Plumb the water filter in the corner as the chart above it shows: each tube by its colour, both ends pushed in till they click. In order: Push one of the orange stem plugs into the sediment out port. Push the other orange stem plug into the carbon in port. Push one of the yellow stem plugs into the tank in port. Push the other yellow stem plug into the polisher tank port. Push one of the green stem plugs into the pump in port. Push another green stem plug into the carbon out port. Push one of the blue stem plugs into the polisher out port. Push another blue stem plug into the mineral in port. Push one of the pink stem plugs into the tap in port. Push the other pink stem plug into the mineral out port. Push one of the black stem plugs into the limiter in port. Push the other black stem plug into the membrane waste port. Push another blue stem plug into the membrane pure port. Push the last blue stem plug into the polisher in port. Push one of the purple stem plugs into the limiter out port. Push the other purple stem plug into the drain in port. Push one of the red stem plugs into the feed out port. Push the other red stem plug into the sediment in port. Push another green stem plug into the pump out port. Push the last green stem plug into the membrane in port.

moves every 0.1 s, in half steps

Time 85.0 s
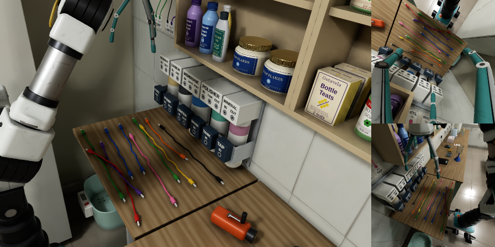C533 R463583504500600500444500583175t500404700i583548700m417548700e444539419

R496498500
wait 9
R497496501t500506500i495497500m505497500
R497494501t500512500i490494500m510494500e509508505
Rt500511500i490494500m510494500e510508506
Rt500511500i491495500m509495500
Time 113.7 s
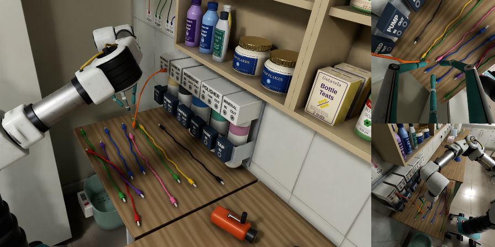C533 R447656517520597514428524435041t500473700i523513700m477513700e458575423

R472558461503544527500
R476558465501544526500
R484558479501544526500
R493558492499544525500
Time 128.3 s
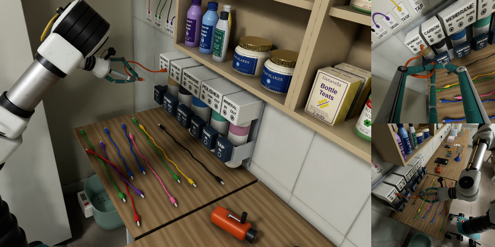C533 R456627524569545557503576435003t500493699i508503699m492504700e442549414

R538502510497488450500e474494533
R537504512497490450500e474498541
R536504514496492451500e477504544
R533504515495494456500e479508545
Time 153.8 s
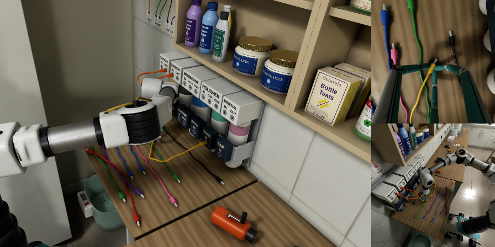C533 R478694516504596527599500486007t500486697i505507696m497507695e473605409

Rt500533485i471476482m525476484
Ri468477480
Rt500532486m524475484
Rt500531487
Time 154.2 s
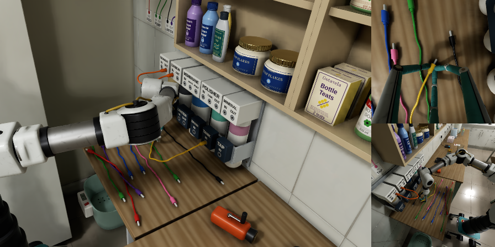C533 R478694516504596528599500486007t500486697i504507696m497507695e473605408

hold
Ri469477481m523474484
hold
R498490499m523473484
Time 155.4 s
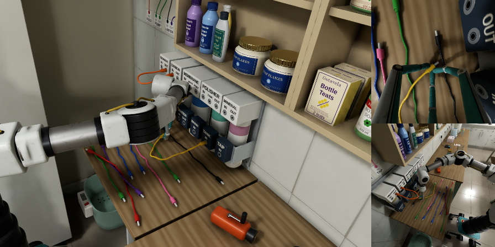C533 R487693519503596527599500486010t500485698i496506694m490503697e473607411

Rm519481489
hold
Rt501526490i489485492m525483487
Rt501529488i486483490m529481484
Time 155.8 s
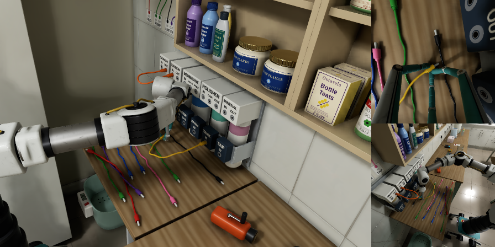C533 R488694519504596528599500486011t500485698i494505692m488502697e473608412

Rt501532486i482481487m533479481
Rt501534485i480480485m535478479
Rt501533486
R498506496507502500500t501525490i489484491m528483485
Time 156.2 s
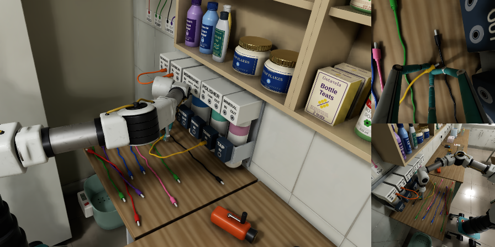C533 R488694519504596528599500486011t500486697i493505692m488502697e473608412

R498510492517508498500t501518494i498489497m519488491
R499514486526514499500t501513496i503492500m514492494
R498520483532518500500t501510498i506494502m510494496
R499524481534518501500t501508499i508496503m506496498e519520419
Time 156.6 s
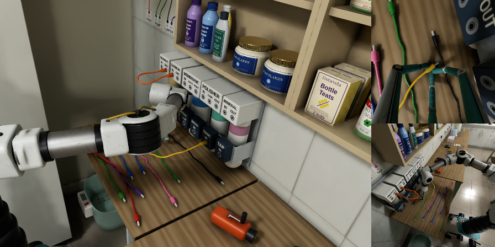C533 R488694518507591541598502479010t500483699i496506693m489503697e475609404

R498526480537518500500t501508498i509497503m503498499
R497528482536518502500t501508498i508497502m499499501
R497526485536518502500t501507498i505498501m495500502
R498524487530514504500i505498501m493501503
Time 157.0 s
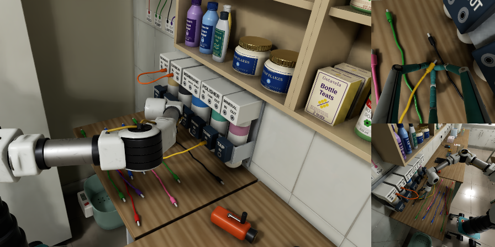C533 R488695517511581557595508470009t500481699i506506697m495503694e477611391

R498522492t500507499i502498501m495502503
Rt500507499i502499501m493502504
Rm493503504
Rt500506498
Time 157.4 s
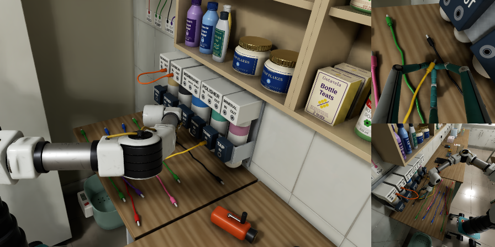C533 R488695517512577562594511469010t500482700i509506698m498504694e478613387

Rm492501504
Rt500505499
hold
Rt500512496i491495496m499496501
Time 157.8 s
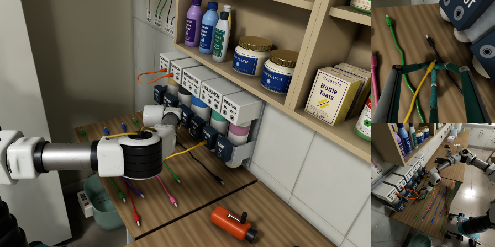C533 R488695517512577563594511469010t500481699i509506698m498504694e478613387

Rt500524491i477487488m512489494
Rt500536485i466479480m526481485
Rt500535485i466479479m526480484
Rt500535485m526479484
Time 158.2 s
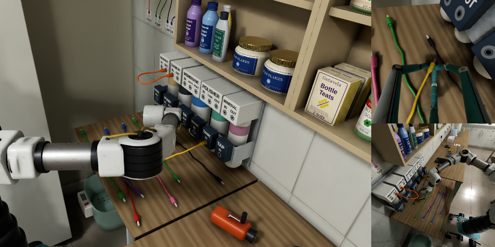C533 R487695517511577563594511469007t500484698i506505696m499505693e478613387

Rt500534486
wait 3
R498492496498502499500
R494470494498504499500m525478484
R494440487498508499500
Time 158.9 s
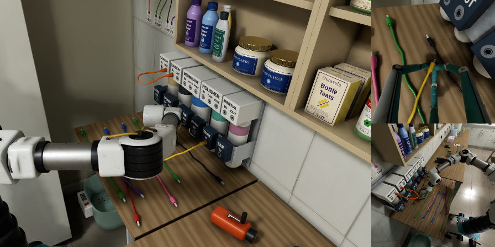C533 R488695517512577562594511468007t500484698i506506696m499505693e478613386

R496412479499512497500t500530488i470480482m522479486e495446476
R508398463499518497500t500523492i478485488m514483492e492436461
R519394446500524500500e490436446
R531392435500530500500m515482491e488438433
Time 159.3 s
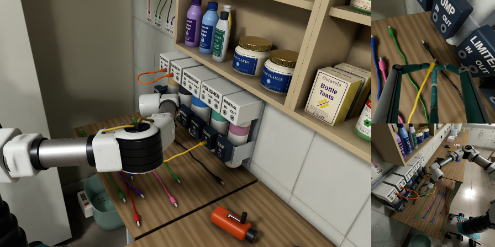C533 R489681512518577561591510460007t500484698i505506697m498505694e477603381

R536388426500532500500e484444431
R539388423500534500500e482446432
R539388423499536502500t500526491i477484487m517481489e480450435
R539388423499536502500t500529489i473482484m521479486e478452439
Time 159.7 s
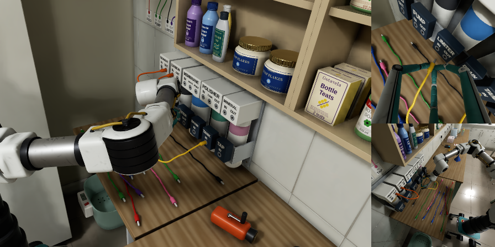C533 R496663500528577557583511445007t500483698i505505696m498504694e474594370

R541390424500536500500t500528490i474483486m520480488e477458443
R541390424500536500500t500524491i478485488m516482490e475458447
R540388426500534500500t500525491i477484487m517481489
R542388427500534500500t500524492i479485488m516482490
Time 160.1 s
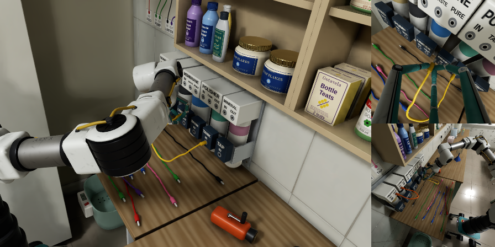C533 R504646487538577551570512430007t500483698i505505697m498504694e470587361

R547394435500530500500
R556412459498526499500
R564434486498522499500
R565460512
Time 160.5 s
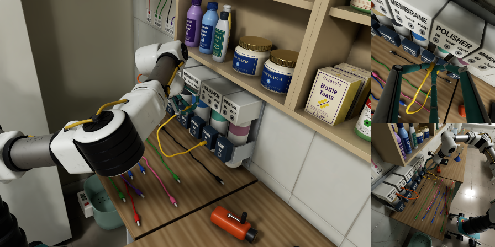C533 R513632478545577545559512420007t500483699i505505697m498504694e467582358

R558480524
R539492520e506498526
R522496515
R508496507
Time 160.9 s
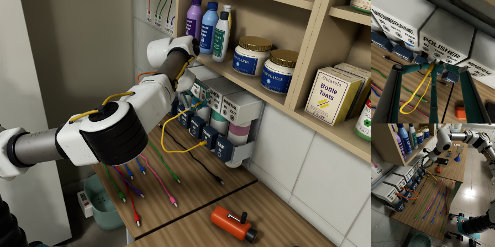C533 R521630481547577543556511418007t500483699i505505697m498504694e468581363

hold
hold
hold
hold
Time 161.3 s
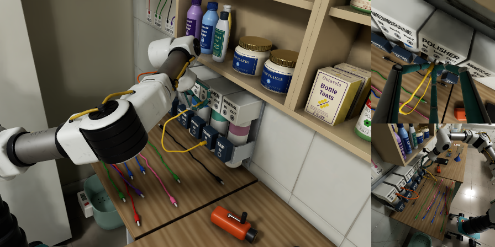C533 R521629482547577543556511418007t500483699i505505697m498504694e468581364

hold
Rt500524492m516481490
hold
hold
R501498505500496500500
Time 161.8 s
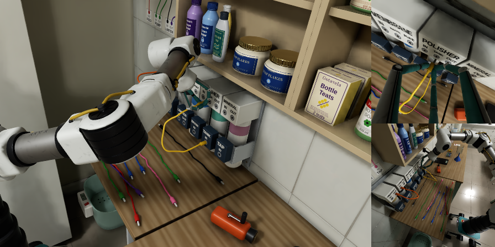C533 R521629482547577543556511418006t500483699i505505696m498504694e468581364

R508498509500492500500
R514498512500492500500
R514498512500494500500
R512498511
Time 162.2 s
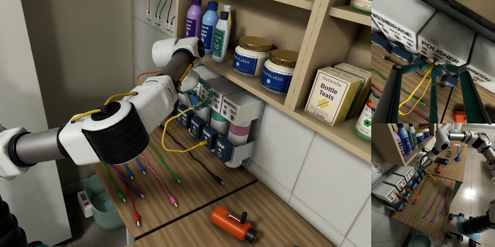C533 R523629483546577545559511420006t500482699i505505696m498504694e469582365

R508498509
R506496506
Rt500526490i478485487m519481487
R502496504t500530489i474483485m524479485
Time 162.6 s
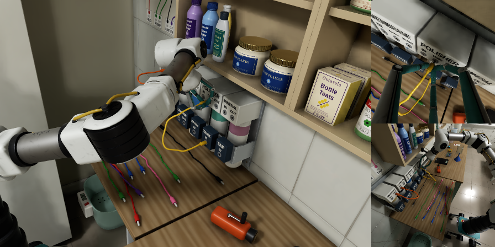C533 R524630484545577545560511421006t500482699i503505696m497503694e469582366

Rt500533487i471480482m528477482
Rt500534486i469479480m530477480
hold
Rt500535486m530482483
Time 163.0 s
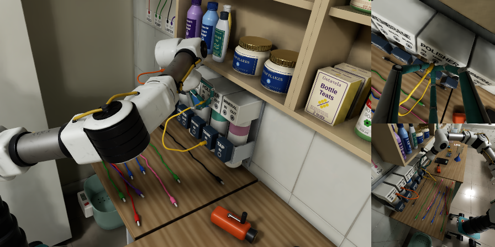C533 R524630484545577545560511421006t500482699i503505696m496503694e469582366

hold
Ri470479480
R505498503t500534486
R512498503
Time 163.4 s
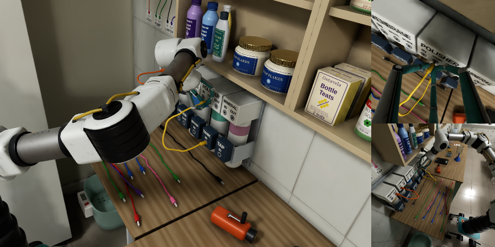C533 R524630484545577545560511421006t500483699i503505696m496504694e469582366

R518498506
R525498510
R527498513
R527498513
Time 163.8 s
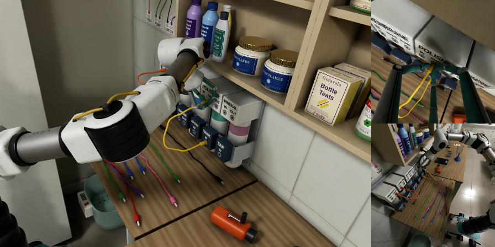C533 R526629485544577545560511421006t500483699i502505696m496504694e470583367

R529500514
R527502513t500535484
R518502508
R508504502t500535485
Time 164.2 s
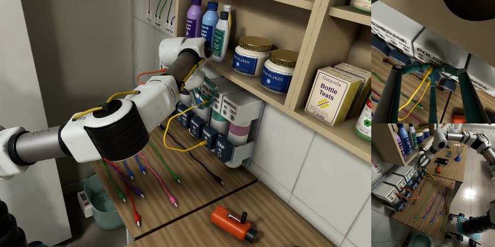C533 R527629486545577546560512421008t500485698i498506695m491505696e470583369

R500506496m535480481
R495506493
R494504494t500533486
hold
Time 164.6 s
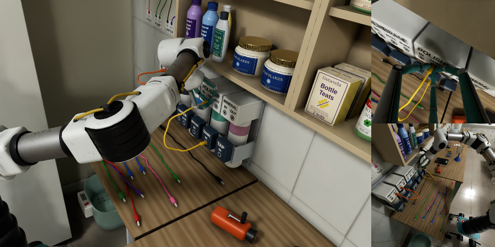C533 R527629486546576546560512421007t500485698i499506696m493505696e470583367

Ri473478480
hold
hold
R504504500
R511504504
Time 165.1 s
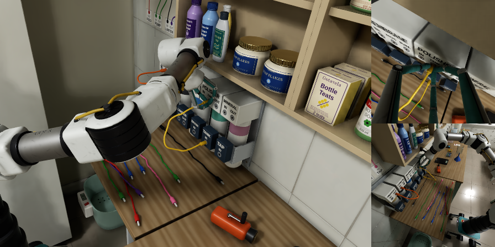C533 R527629486546576546560512421007t500485698i499506696m493505696e470583367

R519504507
R524504507i473479480
R525502510
R523502513i475479481
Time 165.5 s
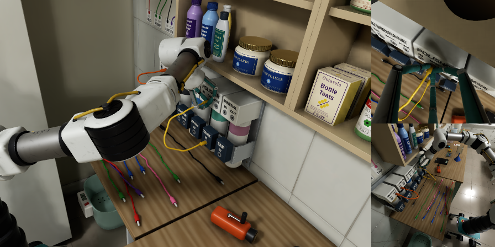C533 R527628486545577546560512421009t500485697i496506694m490505697e470583368

R520504514m537480479
R516508512i480479485
R517514510i482479485
R518516508m541479477
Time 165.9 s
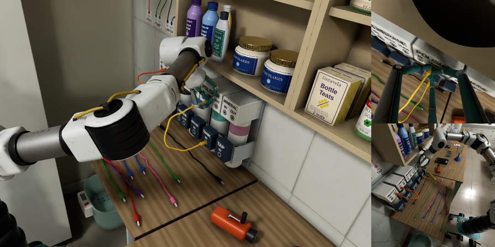C533 R528628486546576546560512421012t500489696i491506693m486505698e470583369

R521514508
R519512507
R509510501
R500512493e496496486
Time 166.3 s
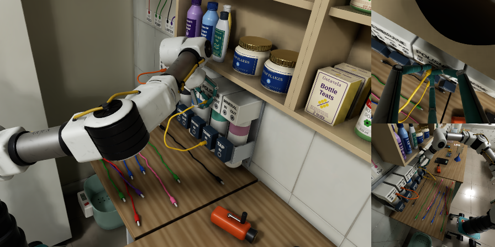C533 R528628486546576546560512421012t500488696i491506693m486505698e470584369

R492510491e495496481
R488510489
hold
Ri480478483
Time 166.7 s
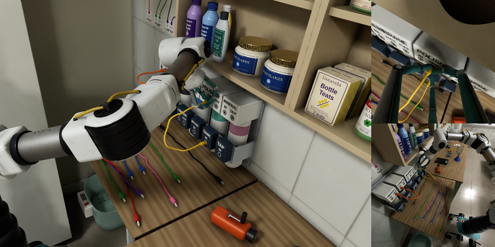C533 R528628486546576546560512421010t500489696i493506693m487505698e469582367

hold
Ri480478484
hold
hold
R493502496t500515495i490489493m521488491
